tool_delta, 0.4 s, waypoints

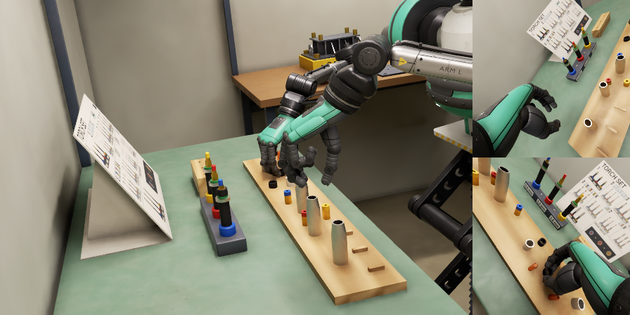R 50 505 1343, 0 100 0, -83 0 -56, 14, tips 15 31 124, 24 60 125, 6 60 125, -10 40 64, -21 39 57. L 84 340 853, 0 100 0, 95 0 -31, 23, tips 15 -27 124, 24 -66 126, 7 -65 126, -10 -40 66, -21 -39 59. Base. Camera 519, -4 32 95, 99 12 0

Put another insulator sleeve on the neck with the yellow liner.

R500503474500500499486t501509498i499495498m500496498r500500496l501500497 L500500500500500500499m500500500r500500500l500499499 B500500500
